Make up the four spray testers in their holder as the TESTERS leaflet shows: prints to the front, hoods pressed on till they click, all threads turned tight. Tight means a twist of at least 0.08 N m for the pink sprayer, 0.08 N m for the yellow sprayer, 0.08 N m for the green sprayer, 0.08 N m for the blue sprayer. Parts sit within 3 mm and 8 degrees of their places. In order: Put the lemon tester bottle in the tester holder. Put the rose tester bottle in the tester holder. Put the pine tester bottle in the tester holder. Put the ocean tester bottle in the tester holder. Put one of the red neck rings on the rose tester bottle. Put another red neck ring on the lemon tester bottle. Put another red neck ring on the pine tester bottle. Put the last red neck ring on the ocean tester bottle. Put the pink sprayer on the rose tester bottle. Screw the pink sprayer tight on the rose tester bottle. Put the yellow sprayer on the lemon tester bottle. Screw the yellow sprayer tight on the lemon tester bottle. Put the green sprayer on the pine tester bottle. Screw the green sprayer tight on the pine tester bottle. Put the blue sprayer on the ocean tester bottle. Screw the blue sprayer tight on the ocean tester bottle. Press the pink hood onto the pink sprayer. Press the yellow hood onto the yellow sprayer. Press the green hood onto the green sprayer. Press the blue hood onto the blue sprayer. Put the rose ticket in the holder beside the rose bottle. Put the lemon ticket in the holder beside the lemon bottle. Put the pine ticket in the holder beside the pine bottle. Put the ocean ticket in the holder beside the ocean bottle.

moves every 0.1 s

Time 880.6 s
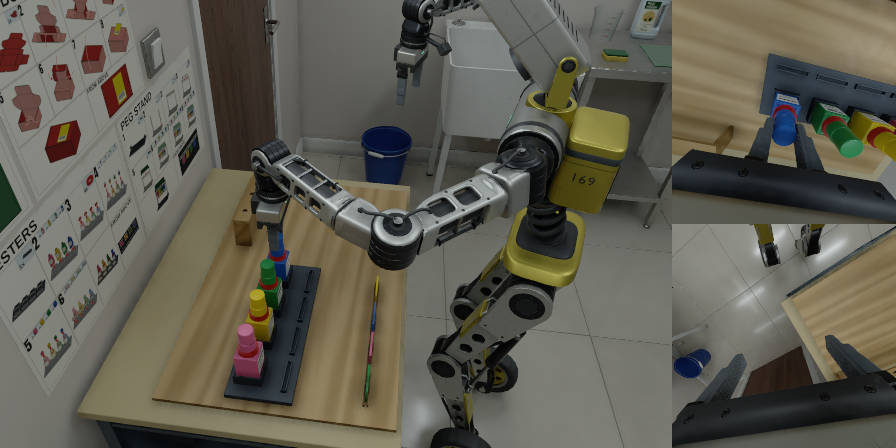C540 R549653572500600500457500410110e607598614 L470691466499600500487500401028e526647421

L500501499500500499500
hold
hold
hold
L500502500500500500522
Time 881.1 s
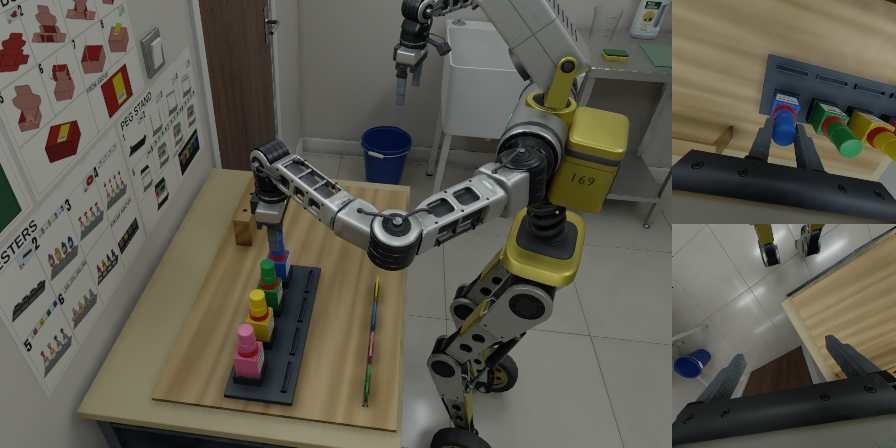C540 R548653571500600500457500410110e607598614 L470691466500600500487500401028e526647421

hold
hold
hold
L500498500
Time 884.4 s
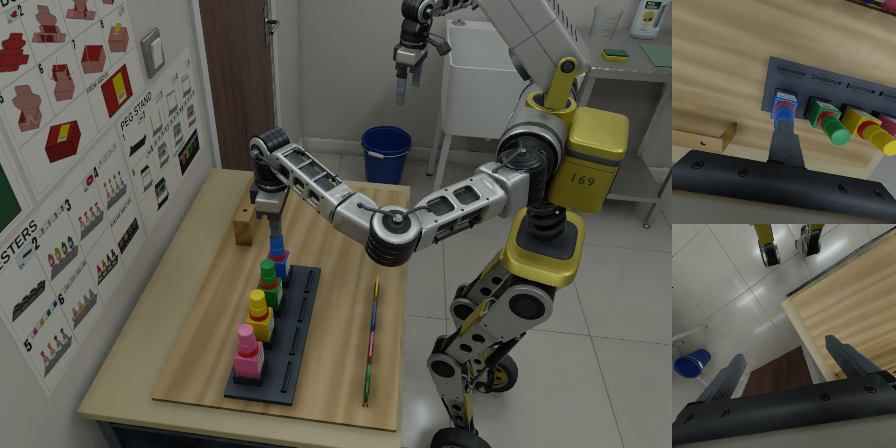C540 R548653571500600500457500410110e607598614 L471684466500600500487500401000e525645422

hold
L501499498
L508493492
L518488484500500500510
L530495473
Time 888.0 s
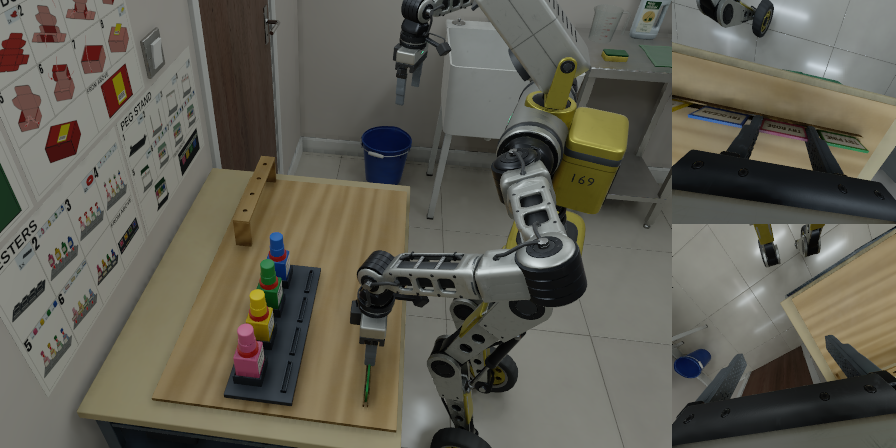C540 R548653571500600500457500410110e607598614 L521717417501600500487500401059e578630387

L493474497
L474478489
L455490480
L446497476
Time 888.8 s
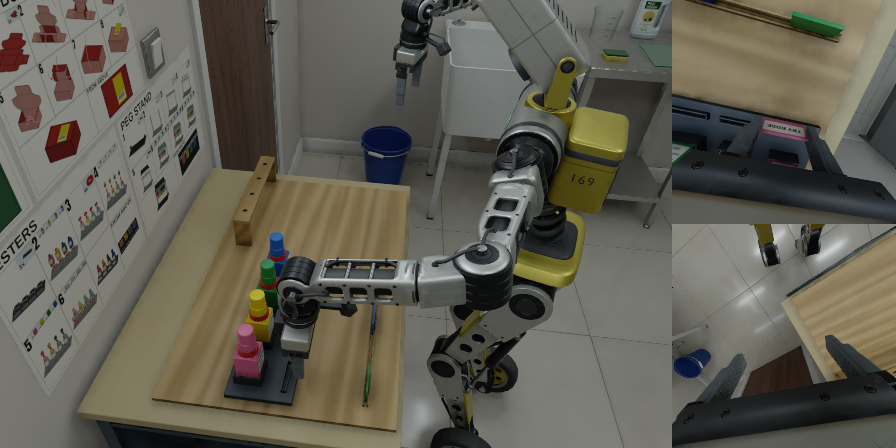C540 R548653571500600500457500410110e607598614 L485709403501600501487501401059e557639393

L473501488
L486503494
L496504498
L500503499
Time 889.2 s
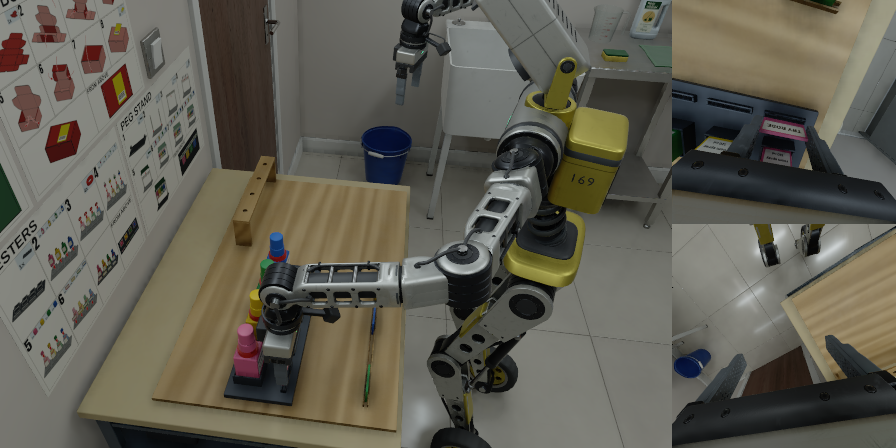C540 R548653571500600500457500410110e607598614 L480710401500600500487500401059e550642396

hold
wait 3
L500501500
L500503500
L501505500
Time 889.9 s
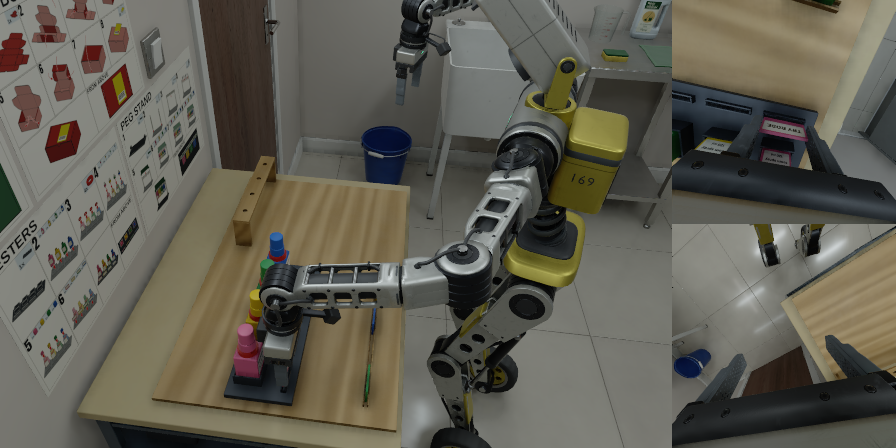C540 R548653571500600500457500410110e607598614 L480710400500600500487500401059e550642396

L500505500
L500504500
L500504500
L501505500
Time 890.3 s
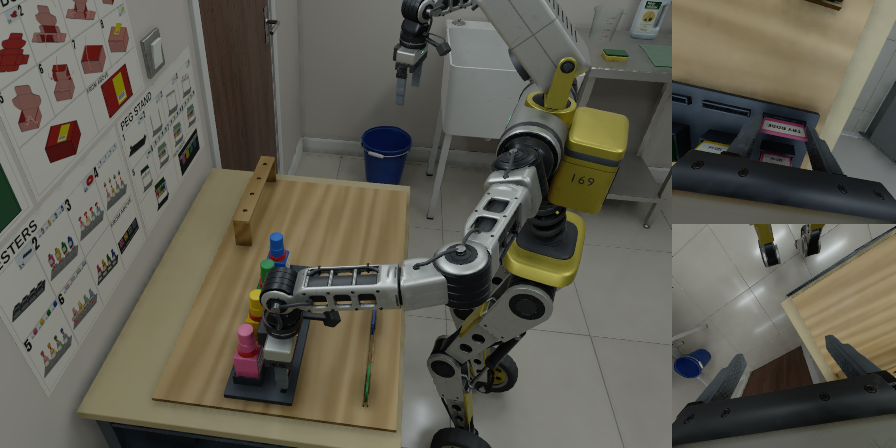C540 R548653571500600500457500410110e607598614 L480712400500600500487500401059e550643397

L500505500
L500504500
hold
hold
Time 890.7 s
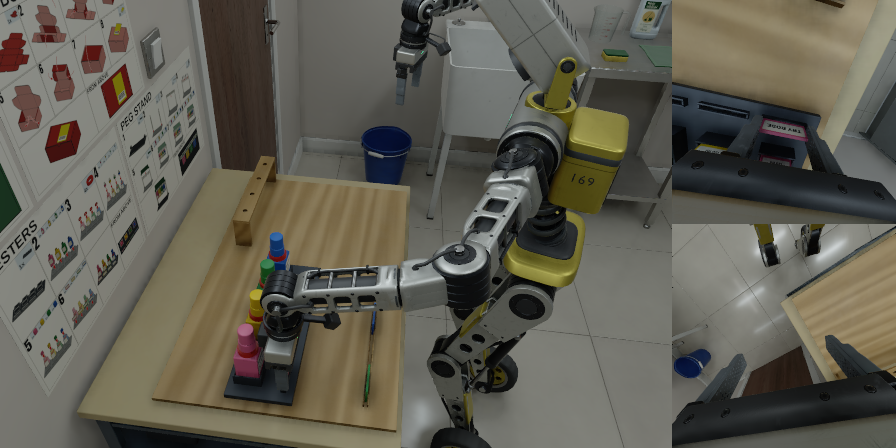C540 R548653571500600500457500410110e607598614 L480714400500600500487500401059e550643397

L500501500500500500511
hold
hold
hold
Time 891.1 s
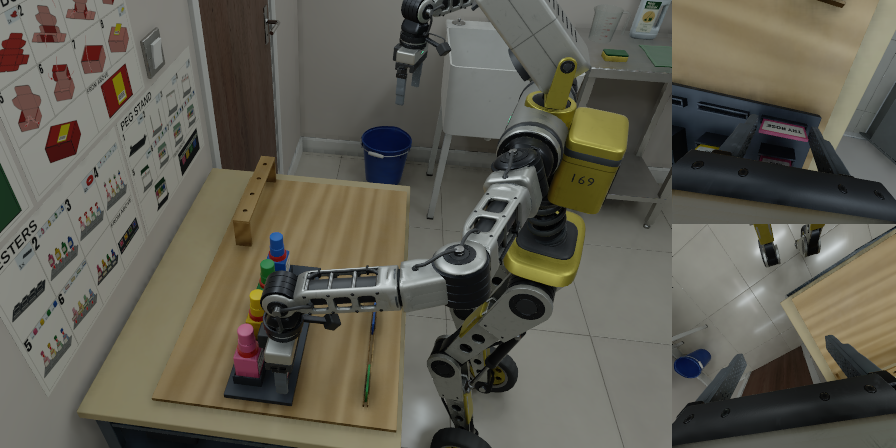C540 R548653571500600500457500410110e607598614 L480714400500600500487500401070e550643397

L500490500
L500474500
L510468507
L529474521
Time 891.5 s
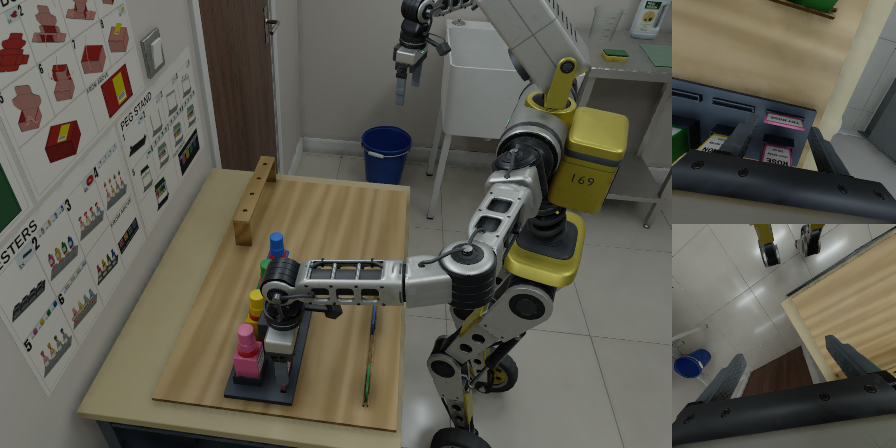C540 R548653571500600500457500410110e607598614 L481705402500600500487500401070e553641395

L543484533
L548494541e533491487
L546501546500500499500e526494492
L543504550e518495495
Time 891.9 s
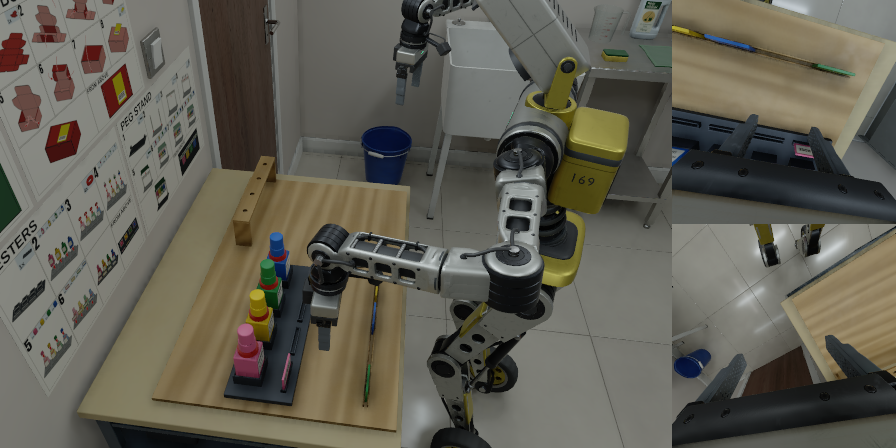C540 R548653571500600500457500410110e607598614 L501701418499600499487499401070e567636389

L541507552
L538508555
L534509556
L529510556
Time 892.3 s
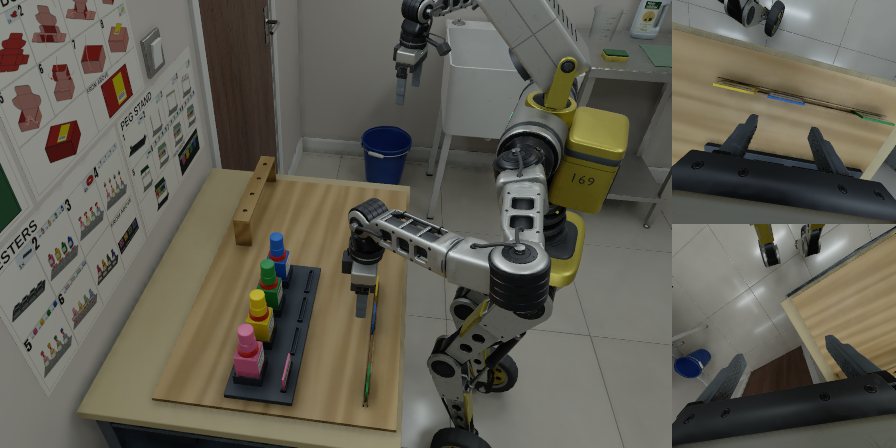C540 R549653571500600500457500410110e607597614 L518704440500600499487499401070e567635389

L522511548
L514510534
L507507520
L503505510
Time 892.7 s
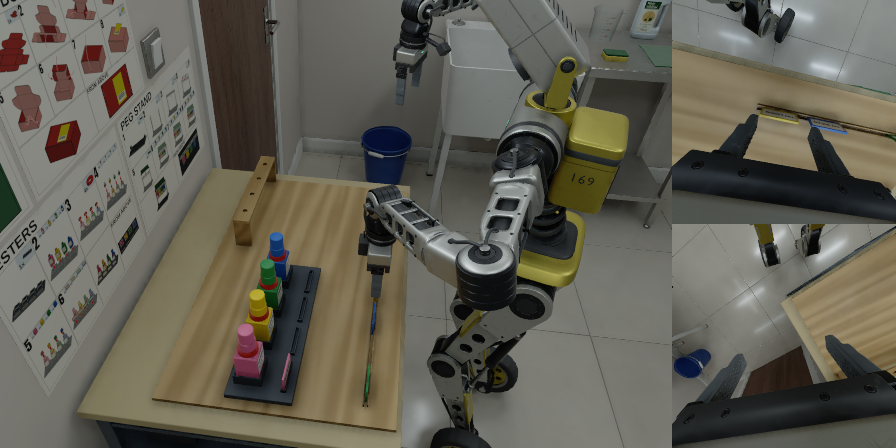C540 R548653571500600500457500410110e607597614 L526708456500600499487499401070e557639393

L501503504
L500502502
hold
hold
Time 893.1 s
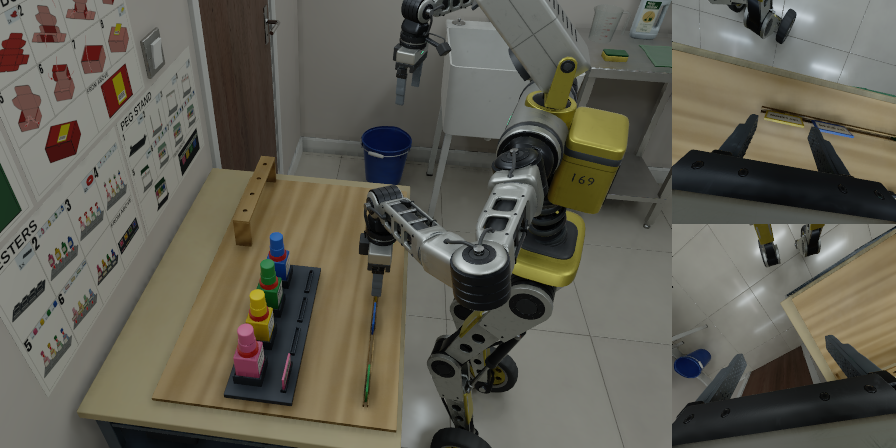C540 R548653571500600500457500410110e607597614 L526709457500600500487500401070e556640393

hold
L501509500
L501518500
L501519500
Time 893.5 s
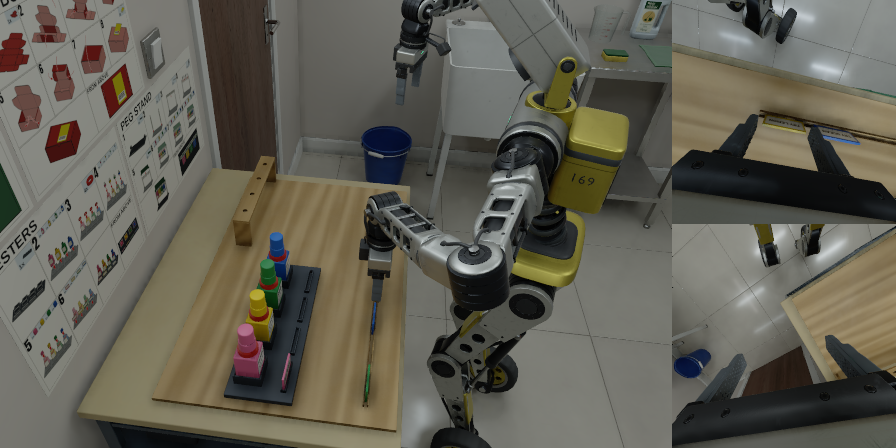C540 R548653571500600500457500410110e607598614 L526714457500600500487500401070e555640394

L500514500
L500508500
hold
hold
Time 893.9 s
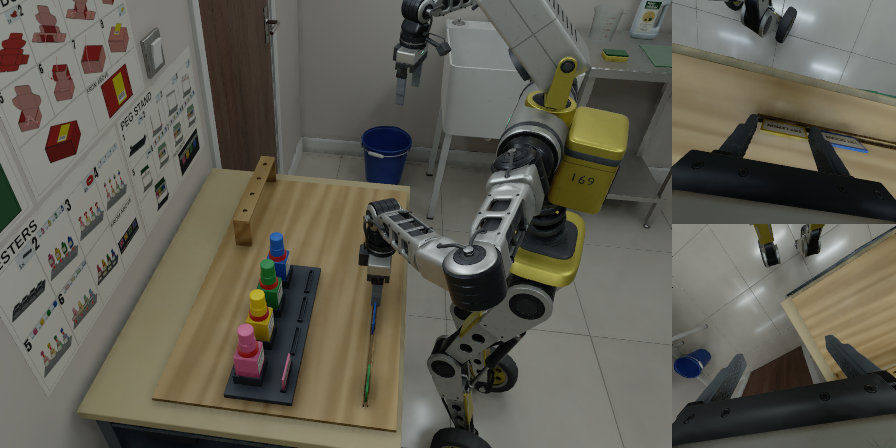C540 R548653571500600500457500410110e607597614 L526717457500600500487500401070e554641394

L500500500500500500484
hold
L500500500500500500491
L500500500500500500490
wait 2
L497486498
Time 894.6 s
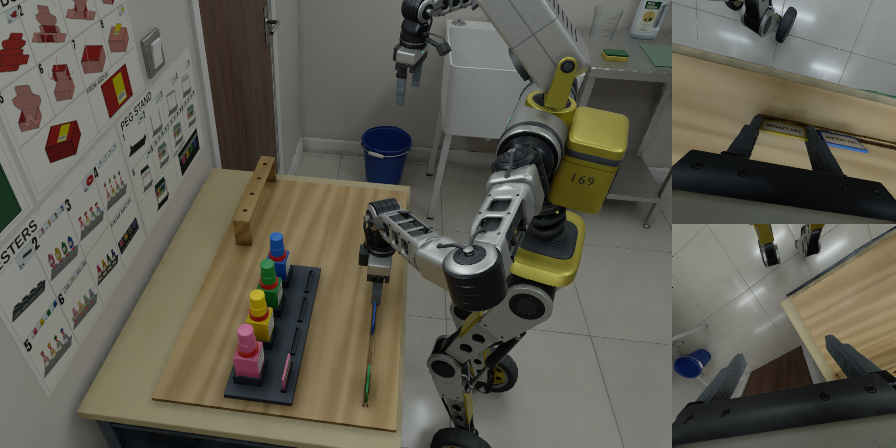C540 R548653571500600500457500410110e607598614 L526717457500600500487500401059e554641394

L492473494
L479472482
L466479470
L458489463
